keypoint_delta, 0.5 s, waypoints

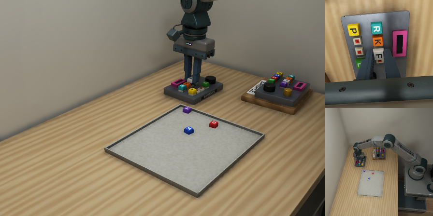R 95 449 1082, 0 100 -1, -77 0 64, 17. Base. Camera 1318, 1 45 89, 100 -2 0

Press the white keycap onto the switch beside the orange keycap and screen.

R500511501493501506508501493 B500500500
